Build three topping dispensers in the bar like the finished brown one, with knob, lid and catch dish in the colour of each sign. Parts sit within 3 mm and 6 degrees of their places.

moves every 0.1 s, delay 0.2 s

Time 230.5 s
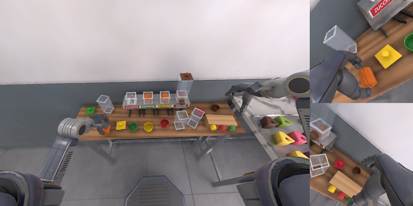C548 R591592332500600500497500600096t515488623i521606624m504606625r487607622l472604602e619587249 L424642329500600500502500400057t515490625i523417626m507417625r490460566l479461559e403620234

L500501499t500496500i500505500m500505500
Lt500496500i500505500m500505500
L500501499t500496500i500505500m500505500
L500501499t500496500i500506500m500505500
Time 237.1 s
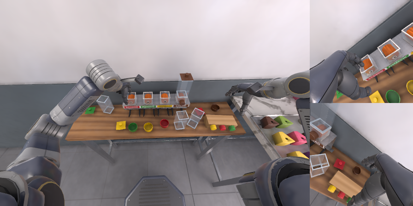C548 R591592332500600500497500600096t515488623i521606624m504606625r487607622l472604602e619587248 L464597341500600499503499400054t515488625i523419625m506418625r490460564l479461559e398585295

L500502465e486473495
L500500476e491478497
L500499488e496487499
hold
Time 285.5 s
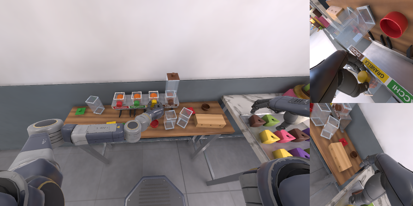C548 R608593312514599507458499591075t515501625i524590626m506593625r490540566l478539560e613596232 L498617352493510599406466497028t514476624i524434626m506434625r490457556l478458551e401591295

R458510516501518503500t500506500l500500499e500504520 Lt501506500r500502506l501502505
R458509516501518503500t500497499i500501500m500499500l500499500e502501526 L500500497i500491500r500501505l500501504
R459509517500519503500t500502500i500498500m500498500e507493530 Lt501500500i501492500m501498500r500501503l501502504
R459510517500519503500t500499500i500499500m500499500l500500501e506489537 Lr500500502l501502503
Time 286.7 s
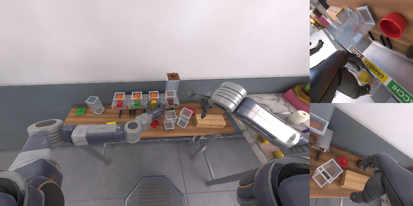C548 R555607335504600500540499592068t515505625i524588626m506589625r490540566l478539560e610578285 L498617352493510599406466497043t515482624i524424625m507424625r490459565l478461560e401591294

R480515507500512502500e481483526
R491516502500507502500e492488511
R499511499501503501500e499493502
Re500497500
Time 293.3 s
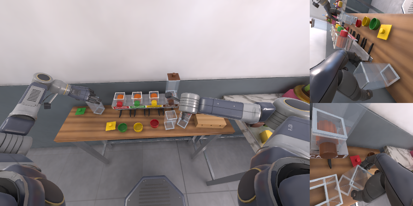C548 R543625340500600500560500580054t515510625i524579626m506580626r490540566l478539560e603569297 L401624366511588546403500523069t515495624i524411625m507411625r490460566l478461560e384583278

R502476500500497501500t501521497i499491499m500490498r500500497 L501499499
R504462501500496501500t501521497i499489499m500489498r500500497l501500497e509479495 L501499499
R505451501500494501500r500500497e508474494
R502446501499493501500m500488497r500500497l501500498e506465494 Le501500501
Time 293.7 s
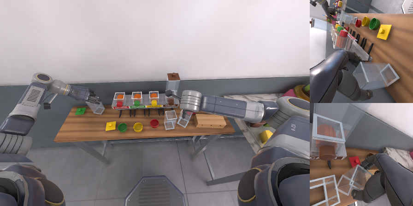C548 R544618340499600499557501582051t515513624i524579625m506579625r490540563l479539557e605564296 L401624366511588546403500523069t515495624i524411625m507411625r490460566l478461560e384583278

R496446500499493501500t501521497r500500497l500500498e502456496
R482451499499493502500e491458504
R469459497499492502500r500501497l500500498e480470514
R458468496499492502500e472480522
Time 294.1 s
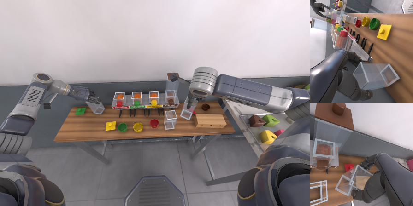C548 R543595340498600499549502587050t515512624i524578625m507578625r490540559l479539554e605547295 L400624366511588546403500523069t515495624i524411625m507411625r490460566l478461560e384583278

R452476496499492502500e465486526
R450482497500492501500r500501499l500501499e461483524
R449486499500493501500e460482521
R448489503499493502500e458489520
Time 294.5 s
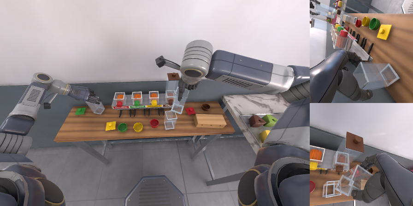C548 R524582339495600496537505593050t515512624i524578625m507578625r490541557l479539552e591539305 L401624366511588546403500523069t515495624i524411625m507411625r490460566l478461560e384583278

R448490508499492502500t502522497r499502499l500501499e457496519
R450492513500492502500e458499516
R451493516500493502500e460499512
R451494518500492502500e457504511
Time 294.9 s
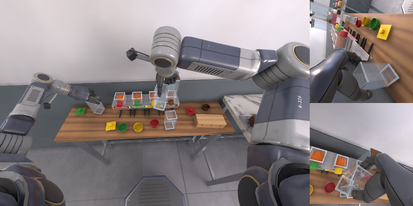C548 R501577342494600494526507596050t515512624i524578625m507578625r490542556l478541551e572535313 L401624366511588546403500523069t515495624i524411625m507411625r490460566l478461560e384583278

R451494518500492502500e456510510
R451496518500492502500e457508506
R452497518499492502500e457505502
R452495519500492502500e455504499
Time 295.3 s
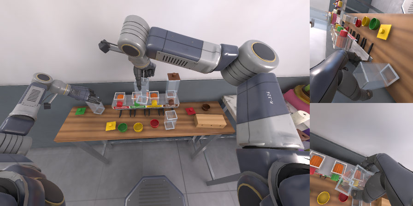C548 R479575350493599493515508599050t516512624i524578625m507578625r490543556l478541551e553537317 L401624366511588546403500523069t515495624i524411625m507411625r490460566l478461560e384583278

R453494520500493502500e454504495
R458498520500493502500e456506493
R466504517500493502500e466507492
R481511511501495502500
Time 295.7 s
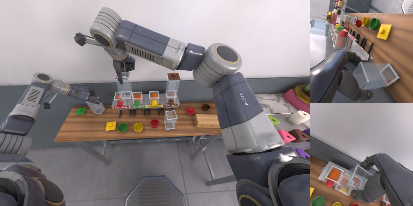C548 R457573359492599490503510599050t516512624i524578625m507578625r490543556l478541551e533539316 L401624366511588546403500523069t515495624i524411625m507411625r490460566l478461560e384583278

R494514504501497502500
R501509501
hold
hold
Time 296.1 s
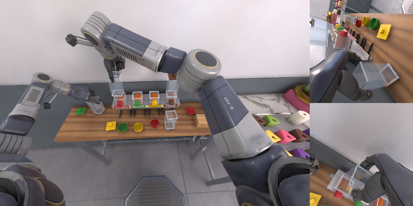C548 R449578363491599489496510599050t516512624i524578625m507578625r490543556l478541551e529541315 L401624366511588546403500523069t515495624i524411625m507411625r490460566l478461560e385583278

hold
hold
hold
hold
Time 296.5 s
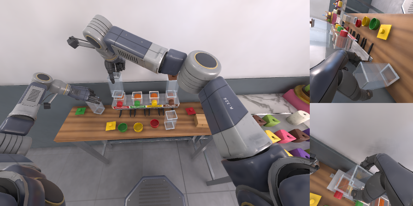C548 R449578364490599490496510599050t516512624i524578625m507578625r490543556l478541551e529541315 L401624366511588546403500523069t515495624i524411625m507411625r490460566l478461560e384583278

R503499498
hold
hold
hold
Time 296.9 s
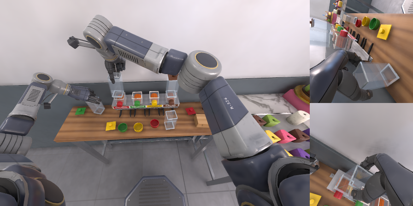C548 R450578363490599490496510599050t516512624i524578625m507578625r490543556l478541551e529541315 L401624366511588546403500523069t515495624i524411625m507411625r490460566l478461560e384583278

R502501500499500501500
R504504502498499502500
R506506504
R507505505
R504503501501500499500
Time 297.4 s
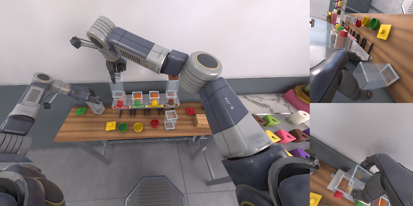C548 R451580365489599488495512599050t516512624i524578625m507578625r490543556l478541551e531543316 L401624366511588546403500523069t515495624i524411625m507411625r490460566l478461560e384583278

R500501497503500497500
R497501494505500496500
R495501492506500496500
R494501491506500496500
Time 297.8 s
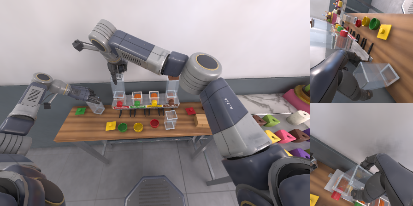C548 R451581365492599491495508600050t516512624i524578625m507578625r490543556l478541551e530543316 L401624366511588546403500523069t515495624i524411625m507411625r490460566l478461560e384583278

R495501491505501496500
R497500494503500497500
hold
Rt500522497i500490499m499489498l500501500
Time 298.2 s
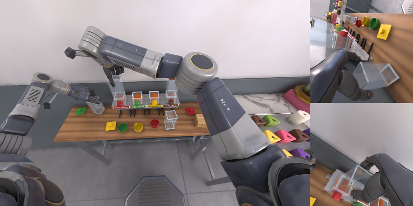C548 R448582362498600498496502600050t516512624i524578625m507578625r490543556l478541551e526542315 L401624366511588546403500523069t515495624i524411625m507411625r490460566l478461560e384583278

hold
Rt500516498i500492499m499492498 Lt500495500i500505500m500504500
R501500498t501505499i499497499m500497499l500499500 Lt500494500m500505500
R501501498t501499500i499501500m501500500 L501500499t500494500i500506500m500505500
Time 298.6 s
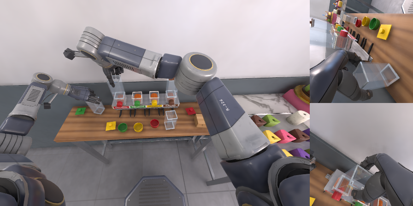C548 R448582362498600498496502600051t515513624i524578626m506578626r490543556l478542551e526542315 L401624366511588546403500523067t515494624i524412625m507412625r490460566l478461560e384583278

Rt501498500i500502500m501502500 L501501499t500495500i500505500m500505500
R502501499t500497500i500503500m500503500 Lt500496500i500505500m500505500
Rt500496500i500504500m500504500 L501500499t500496500i500505500m500505500
R501497499t500495500i500507500m500507500r500498504l501499504 L501500499t499500500i500501500m499500500
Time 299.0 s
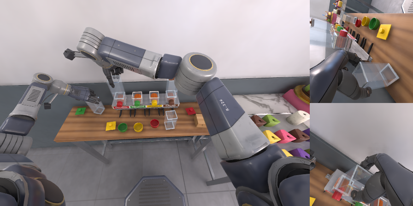C548 R448583362498600498496502600056t516510624i524581625m507581625r490543556l477541551e526543315 L401625366511588546403500523054t515488624i524419625m507419625r490460566l478461560e385583278

R501487499t500497500m500506500r500499504l501499503 L501501499t500492500i499503500m500503500r500500499l501499499
R503478498t499506500i500495500m499494500r500498509l501498508 Lt501483498i499506499m500506498r500500497l501500497
R512475496t499513500i500488500m499488500l501499506e506486499 Lt502478497i499509499m500509498l501500497
R523475495t499513500i500488500m500488500e520484502 L502498498r500500497l501500497
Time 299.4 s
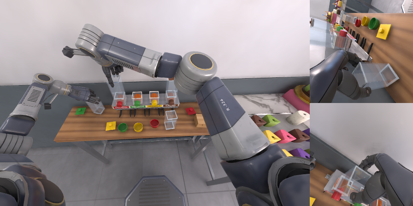C548 R449578362498600498496502600063t516507624i524585626m507585626r490541561l478539555e526541314 L401625366511588546403500523052t514487624i523420625m506420625r490460565l479461559e385584278

R538484492t500511500i500489500m500489500 L503489497t503479497i499511499m500511498r500500497l501500497
R548495488t500508500i500494500m500494500 L505480495499499500500e495490497
R552506484t500502500i500496500m500496500 L515474484499498499500r500500497l500500498
R550515481t500503500 L525473472499497499500
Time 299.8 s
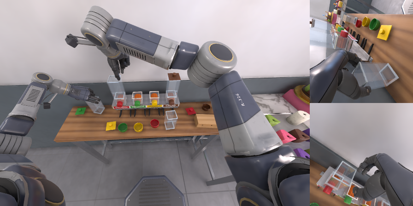C548 R463571359498600499496501600033t515522624i524570626m506570626r490540566l478539560e542536316 L402621365511589545403500523051t516486625i523420625m506420625r490460561l479461555e384582277

R546523480t500503499i500497499m500497499e546509501 L531476465499497499500t501479496r500499497l500499498
R542526479500500499500t500502500i500499500m500500499e543509498 L534478464499498499500
R542528479e541512496 L536479466499498499500
R543528479i500501500m500501500e542513493 L538477469499497499500r500499499l500499499
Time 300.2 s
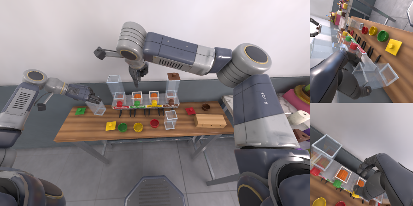C548 R483580351498600499496501600027t515525624i524568625m506568625r490540566l478539560e563539317 L413611352510589545402501519051t516486624i523420625m507420625r490460558l479460553e379585265

R544526479e542512489 L541476472498497498500
R545524480 L543475477498498498500
R546524483 L544474483499497499500r499499499l500499499e498491506
R546524486 L546474489499497499500e498486513
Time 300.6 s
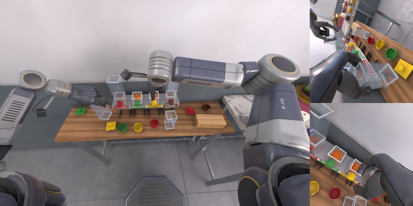C548 R501592342498600499496501600029t515525624i524569625m506569625r490540566l478539560e582545312 L430601340509590543401503514051t516486624i523420625m507420625r490459557l478459552e377585259

R547524491 L547474495499497498500e501482523
R547526496500500499500 L547473501499497498500e505480532
R546527503 L546472507499497498500e509477538
R544528509 L545473512499497498500e512473540
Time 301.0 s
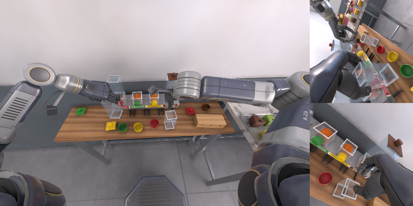C548 R521603338499600499496501600029t515525624i524569625m506569625r490540566l478539560e602552300 L450590337508590542401505509051t516486624i523420625m507420625r490458556l478458551e377577268

R542528515e528516467 L543475516499497499500
R540528520e519515472 L542477520499497499500
R537528525e513513479 L541480524499497498500t500479497i500511499r500499499
R535528528e508514485 L541483528499497498500
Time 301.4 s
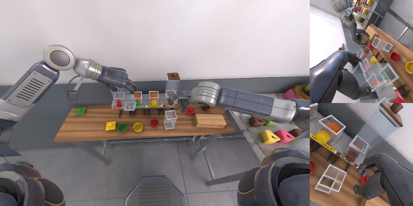C548 R540616344499600499496501600029t515525624i524569625m506569625r490540566l478539560e613560285 L469579344508591540400507504051t516486624i523420625m507420625r490458556l478458551e384565286

R534526530e505512490 L540487531499497499500
R533526530501501500500 L539491531500497499500
R529527527 L535498528500497499500
R524527522501500499500 L529504523500497499500
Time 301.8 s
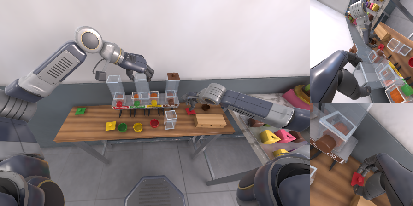C548 R555628357499600499496501600029t515525624i524569625m506569625r490540566l478539560e616565280 L487573357508592539400508500051t515486624i524421625m507420625r490457556l478458551e398557301

R514524513 L516511514500498499500
R505518505e497508503 L505515505500498499500
R500510500 L499510500
L498503498
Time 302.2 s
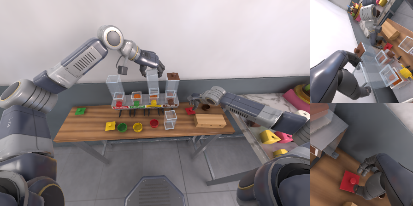C548 R562639363500600499496501600029t515525624i524569625m506569625r490540566l478539560e615570279 L496577364507592538401509496051t515486624i524421625m507420625r490457556l478458551e406558306

hold
hold
R499499499
hold
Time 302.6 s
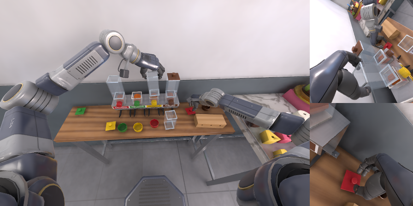C548 R562640364500600499496501600029t515525624i524569625m506569625r490540566l478539560e615571280 L496578364507592538401510496051t515486624i524421625m507420625r490457556l478458551e406558306

R498499499 L498499498
R497498499 Lt502479496m499510498
R497498499 L498499498
R498499499
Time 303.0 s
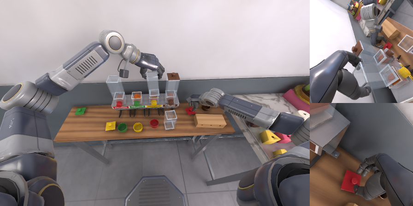C548 R562639364500600499496501600029t515525624i524569625m506569625r490540566l478539560e615571280 L496578364507592538401510496051t515486624i524421625m507420625r490457556l478458551e406559306

L499499499
hold
hold
R499503499 L499501500499500500500
R499508498 L498503502497500499500
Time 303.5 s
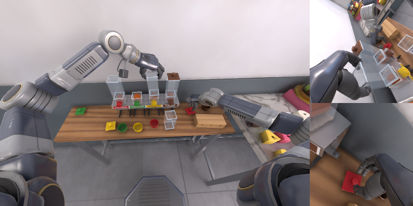C548 R561639364500600499496501600029t515525624i524569625m506569625r490540566l478539560e615571280 L496578364507592538401510496051t515486624i524421626m506420625r490457556l478458551e405559306

R500511498 L496504504
R500511499 L494504504
R500508499 L496504501501500502500e500498500
R499504499 L500503498503500503500e501494501
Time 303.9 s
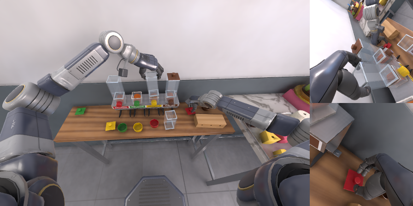C548 R561644363500600499496501600029t515525624i524569625m506569625r490540566l478539560e614574280 L494580366508593536401510496051t515486624i524421626m506420625r490457556l478458551e406560306

R500501499 L504501494504500504500
R499500499 L505501492505500505500
L507501492505500505500
L507502491504500505500
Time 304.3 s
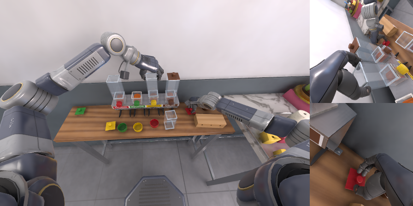C548 R561645364500600499496501600029t515525624i524569625m506569625r490540566l478539560e614575280 L495581365502591541400504496051t515486624i524421626m506420625r490457556l478458551e406557306

L504501494503500503500
L501499497
hold
hold
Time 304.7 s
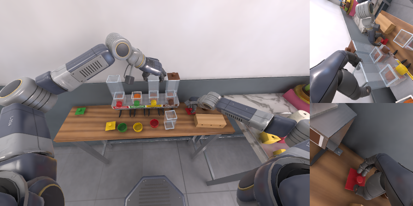C548 R561645364500600499496501600029t515525624i524569625m506569625r490540566l478539560e614575280 L497582363498590545400500496051t515486624i524421626m506420625r490457556l478458551e406555307

L498490499499500499500
L498481500497500498500
L496480501495500496500
L493485502494500494500
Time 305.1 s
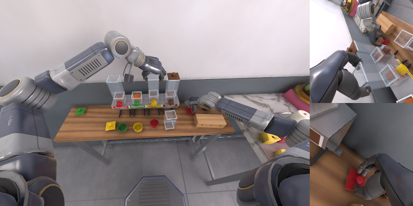C548 R561645364500600499496501600029t515525624i524569625m506569625r490540566l478539560e614575280 L497578363500590543400501496051t515486624i524421626m506420625r490457556l478458551e407554307

L494496501496499495500e498502499
L497505500498499498500
L499506499
hold
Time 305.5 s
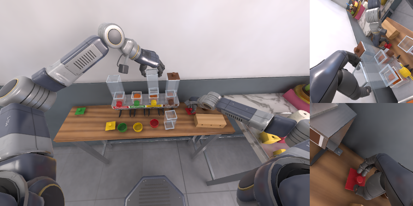C548 R561645364500600499496501600029t515525624i524569625m506569625r490540566l478539560e614574280 L496576364505593537400507495051t515486624i524421626m506420625r490457556l478458551e406555306

hold
hold
hold
L498501499
L498504500
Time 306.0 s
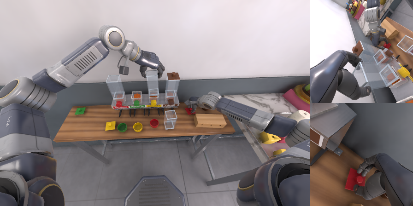C548 R561645364500600499496501600029t515525624i524569625m506569625r490540566l478539560e614574280 L496576364505593537400507495051t515486624i524421626m506420625r490457556l478458551e406555306

L497504501
L497503502500500499500
L496502502
L496502501
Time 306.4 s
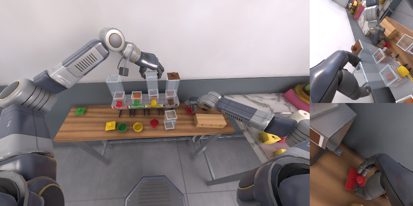C548 R561645364500600499496501600029t515525624i524569625m506569625r490540566l478539560e614574280 L495578365505593537400507495051t515486624i524421626m506420625r490457556l478458551e406557306

L498502500501500501500
L500501498502500503500
L503501495503500503500
L504501494503500503500
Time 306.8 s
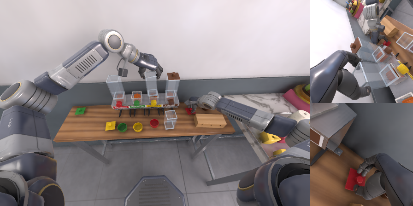C548 R561645364500600499496501600029t515525624i524569625m506569625r490540566l478539560e614574280 L494579366504592538400506495051t515486624i524421626m506420625r490457556l478458551e406557306

L504501495503500503500t503479497i498511498
L504501495503500503500
L504501495503500503500
L504501494502500502500
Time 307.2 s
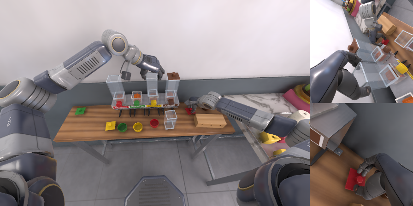C548 R561645364500600499496501600029t515525624i524569625m506569625r490540566l478539560e614574280 L496580364499591542400501495051t515486624i523421625m506421625r490457556l478458551e406555307

L504501494502500502500
L503501495502500502500
hold
hold
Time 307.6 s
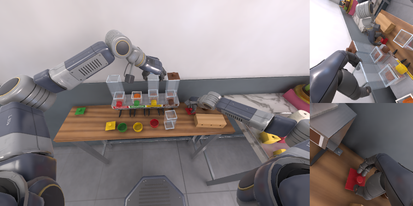C548 R561645364500600499496501600029t515525624i524569625m506569625r490540566l478539560e614574280 L497580362496589545400498495051t515486624i523421625m506421625r490457556l478458551e407553307

hold
R500500499t500506500i500496500m500496500 L499501499t501489499i500505499m500505499
Lt501500500i500501500m500501500
R500500499t500505500i500496500m500496500 L499502499t500501500i500499500m500499500
R499501499t500505500i500496500m500496500 Lt501502500i500497500m500497500
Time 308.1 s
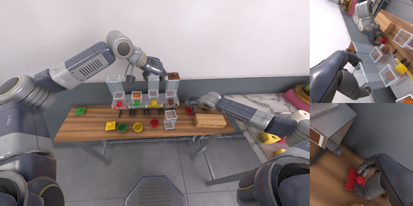C548 R561645364500600499496501600022t515529625i524566625m506566625r490540566l478539560e614575280 L498580362496589546400498495052t514487624i523420625m506420625r490457556l478458551e407553307

Rt500504500i500496500m500496500 Lt501503500i500496500m500496500
R499500499t500505500i500496500m500496500 L499497499t501507500i500493500m500493500r500501502l500501501
R499500499t500500499i500495500m500501500 L499487499t500505500r501503503l501503503e501491500
R499501499t500502499i500499500m500499500 L498478497500499500500r500502506l500501504
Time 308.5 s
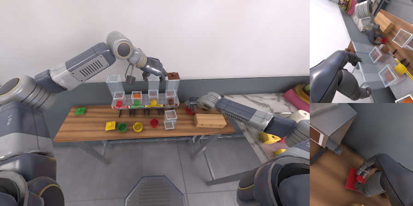C548 R561646364500600499496501600014t515532625i524562625m506562625r490540566l478539560e614575280 L497581362496589545400498495061t515492624i523415625m506415625r490458556l478458551e407554307

Rt501509498i499498499m500496499r500500499l500500499 L490474492499495499500r500501504l500501503
R500497498t502516496i499495498m500493498r500500497l501500497 L479475487498491498500r500500503l500499504
R499487497i499494498 L466482480497488498500r500500502l501501504
R497476496500501500500i499493498m499493497r500500497l501501497e503486501 L457492474497488498500r500500502l501501504e464495472
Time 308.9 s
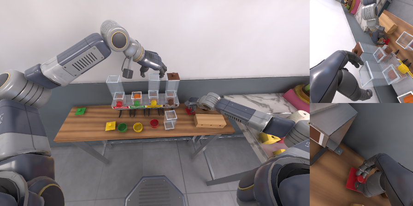C548 R561646363500600499496501600012t515534624i524561625m506562625r490540565l478539558e614575280 L493571359494590544401499488068t515494624i523412625m506412625r490460562l478460556e404548304

R491465489500501501500t501513496m499492497r500500497l501501497e504480500 L453500471497488498500r500500502e462501467
R485457480499502501500e505477499 L453506471497488497500r500500502e464506464
R480455475r500501497l500500498e503478500 L454510472497488497500r500500502e466512461
R476458473499501500500t501515494i498492497l500500498e500479503 L454511473497488498500e470513459
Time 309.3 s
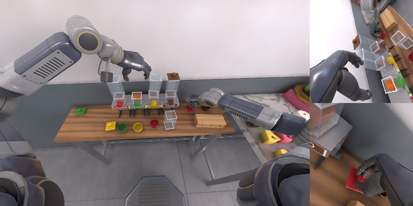C548 R558632359499600499498501600011t515535624i524560625m506561625r490540561l479540555e616568279 L474571348490592538405502470068t515495624i523412625m506412625r490460564l479461559e388548290

R472462473499502501500t501517494i498491497m500491496r500501497l500500498e498480507 L454511473496488499500e473513457
R468464473499502501500t501519493i498490497m500490496l500501498e493481513 L454511473496488498500e477514454
R465466474498501501500r500501498e488481520 L454509473497489498500e481516451
R461468476498501501500t502519493l500501499e483482526 L453509473497489498500e484518448
